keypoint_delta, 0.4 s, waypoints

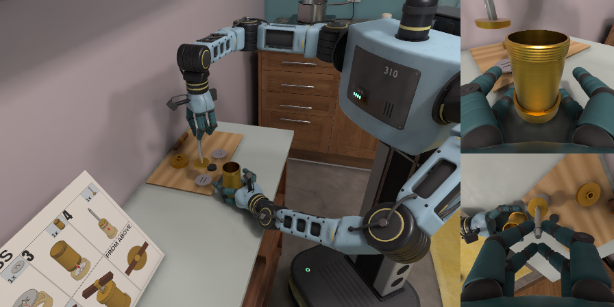R -110 485 763, -1 100 0, -52 0 85, 6, tips 19 -10 131, 19 13 131, -19 6 130, -19 -5 130. L -35 662 732, -51 17 84, 85 0 52, 95, tips 19 55 131, 19 -56 131, -19 -38 134, -19 38 133. Base. Camera 694, -4 60 80, 100 6 0

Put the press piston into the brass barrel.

R587482477499500505505500494t500508497i500487495m500489494r500512494 L500500499505501503497500498t500500500i500500500m500521497r500481498 B500500500
